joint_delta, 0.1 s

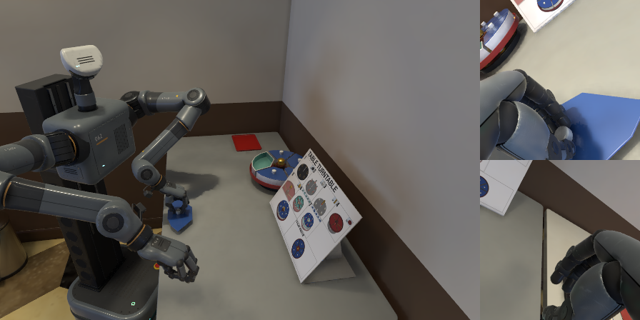R joints 110 104 -123 116 74 -28 37, 600 -396 203, 16 2 -99, 98 12 16, 26, tips 16 25 123, 25 68 124, 6 68 124, -13 40 67. L joints 99 29 -109 134 62 -92 162, 378 -4 40, -1 1 -100, -83 -56 0, 12, tips 17 -32 124, 25 -62 125, 6 -59 124, -13 -40 62. Torso joints 568. Base. Camera 881 -849 841, -24 83 -51, 96 29 2

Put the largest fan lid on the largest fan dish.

R499499500501496500504501t500500500i500500500r500500500 L533576497537496520449488t501491498i500505499m500503499r500500497 T501 B500500500
